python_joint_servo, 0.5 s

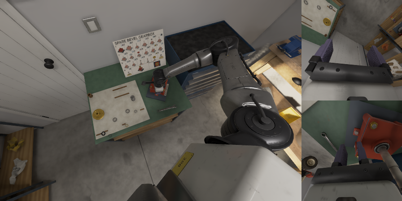R joints 69 61 -106 110 -113 63 3, 415 -328 948, 0 0 -100, 79 -61 0, 29. L joints -23 135 28 92 130 -87 21, 487 395 1433, 0 0 -100, 0 100 0, 94. Torso joints 583. Base. Head -45 68. Camera 200 -40 1627, 26 -26 -93, -71 -71 0
right.servo_j([1.212, 1.063, -1.842, 1.915, -1.964, 1.098, 0.056])
right.gripper.move(0.029)
left.servo_j([-0.403, 2.355, 0.495, 1.600, 2.277, -1.515, 0.365])
left.gripper.move(0.094)
torso.move(0.583)
base.move(0.000, 0.000, 0.000)
head.move(-0.784, 1.187)

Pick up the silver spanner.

right.servo_j([1.234, 1.087, -1.923, 1.980, -2.021, 1.061, -0.493])
